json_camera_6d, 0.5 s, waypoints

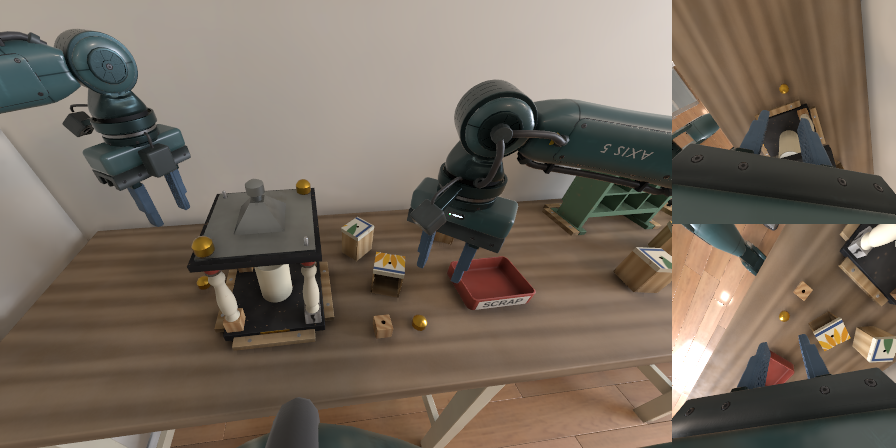R 152 60 394, 0 78 63, -83 -35 43, 40. L -273 -23 440, 0 77 63, 46 -56 69, 40. Base. Head -7 39. Camera 457, 0 -78 -63
{"right": {"position": [0.152, 0.060, 0.394], "rotation": [-0.555, 0.524, -0.646, -0.832, -0.347, 0.434], "gripper": 0.040}, "left": {"position": [-0.273, -0.023, 0.440], "rotation": [-0.889, -0.291, 0.352, 0.457, -0.563, 0.688], "gripper": 0.040}, "base": [0.000, 0.000, 0.000], "head": [-0.122, 0.680]}

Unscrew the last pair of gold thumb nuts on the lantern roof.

{"right": {"position": [0.142, 0.000, 0.358], "rotation": [-0.996, -0.058, 0.073, 0.093, -0.625, 0.775], "gripper": 0.040}, "left": {"position": [-0.233, -0.045, 0.372], "rotation": [-0.061, -0.629, 0.775, 0.998, -0.036, 0.049], "gripper": 0.040}, "base": [0.000, 0.000, 0.000], "head": [-0.120, 0.680]}
